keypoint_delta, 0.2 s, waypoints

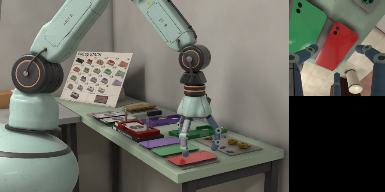R 137 325 1002, 0 100 0, 47 0 -88, 96, tips 0 -56 147, 48 29 146, -48 28 147. Base. Camera 374, 0 17 98, 100 2 0

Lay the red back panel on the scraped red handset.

R502504497499501503503499495t500499499i500500500m500500500 B500500500
